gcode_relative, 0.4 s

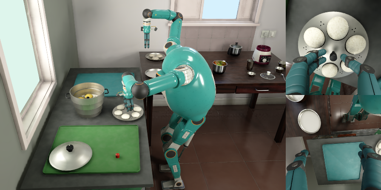R 245 -365 331, 0 0 -100, 0 100 0, 126, tips 0 -75 146, 12 74 147, -12 74 147. L 393 146 46, 0 0 -100, 42 -91 0, 36, tips 0 27 145, 12 -26 146, -12 -26 147. Base. Camera 369 1680 1046, -4 -86 -51, -100 4 2

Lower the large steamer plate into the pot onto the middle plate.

T2 G91 G1 X0.0 Y0.0 Z-1.0 A0.0 B0.0 C0.0 S28.4
T2 M100 (thumb) 0.0 -3.8 -0.1
T2 M100 (index) 0.0 3.8 0.1
T2 M100 (middle) 0.0 3.9 -0.1
